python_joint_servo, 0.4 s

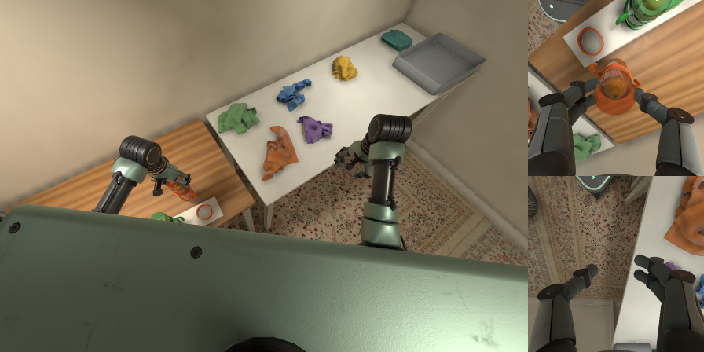R joints 9 3 106 4 -111 -49, 468 -245 248, 7 2 -100, 64 77 6, 51, tips 0 -35 145, 12 34 146, -12 34 146. L joints -14 32 115 29 -96 -72, 358 359 195, 4 3 -100, -9 100 2, 46, tips 0 32 144, 12 -32 146, -12 -32 146. Torso joints 930. Base. Camera 113 9 874, 42 5 -91, 12 -99 0
right.servo_j([0.165, 0.048, 1.851, 0.072, -1.945, -0.857])
right.gripper.move(0.051)
right.move_thumb(0.000, -0.035, 0.145)
right.move_index(0.012, 0.034, 0.146)
right.move_middle(-0.012, 0.034, 0.146)
left.servo_j([-0.239, 0.561, 2.005, 0.511, -1.670, -1.260])
left.gripper.move(0.046)
left.move_thumb(0.000, 0.032, 0.144)
left.move_index(0.012, -0.032, 0.146)
left.move_middle(-0.012, -0.032, 0.146)
torso.move(0.930)
base.move(0.000, 0.000, 0.000)

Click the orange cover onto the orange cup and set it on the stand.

right.servo_j([0.166, 0.048, 1.848, 0.072, -1.943, -0.858])
right.gripper.move(0.052)
left.servo_j([-0.406, 0.286, 2.194, 0.201, -1.683, -0.666])
left.gripper.move(0.031)
left.move_thumb(0.000, -0.006, 0.128)
left.move_index(0.012, -0.001, 0.135)
left.move_middle(-0.012, -0.001, 0.136)
